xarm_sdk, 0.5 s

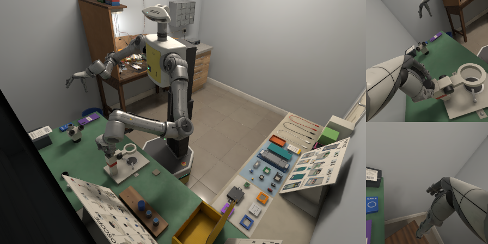R 603 -277 205, 35 -3 -94, 85 -42 32, 104, tips 9 -10 133, 25 112 135, 6 113 135, -11 113 131. L 578 424 191, 0 0 -100, -35 94 0, 25, tips 15 -29 134, 26 -69 135, 7 -71 135, -11 -45 63. Base. Camera 673 1176 956, -46 -64 -62, -84 54 7
right.set_servo_cartesian([603.3, -277.4, 204.6, 160.9, -7.1, 66.1])
right.set_gripper_position(850)
right.move_thumb(8.8, -10.0, 133.1)
right.move_index(24.9, 112.3, 134.9)
right.move_middle(6.5, 112.7, 135.3)
right.move_ring(-11.4, 113.1, 131.3)
left.set_servo_cartesian([578.3, 423.5, 190.8, 179.9, 0.2, -159.3])
left.set_gripper_position(203)
left.move_thumb(15.0, -28.9, 134.0)
left.move_index(25.6, -69.3, 134.7)
left.move_middle(6.6, -70.5, 135.1)
left.move_ring(-10.6, -44.5, 63.3)
base.move(0.0, 0.0, 0.0)

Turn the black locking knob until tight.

right.set_servo_cartesian([603.1, -277.7, 204.6, 160.9, -7.1, 66.1])
right.move_thumb(8.8, -9.9, 133.1)
right.move_index(24.9, 112.2, 134.9)
right.move_middle(6.5, 112.7, 135.4)
right.move_ring(-11.4, 113.0, 131.4)
left.set_servo_cartesian([578.7, 423.4, 191.6, 179.9, 0.1, -169.3])
left.set_gripper_position(249)
left.move_thumb(14.7, -25.8, 134.2)
left.move_index(25.7, -73.7, 134.8)
left.move_middle(6.9, -74.7, 135.2)
left.move_ring(-10.6, -44.0, 64.8)
base.move(0.1, 0.0, 0.0)
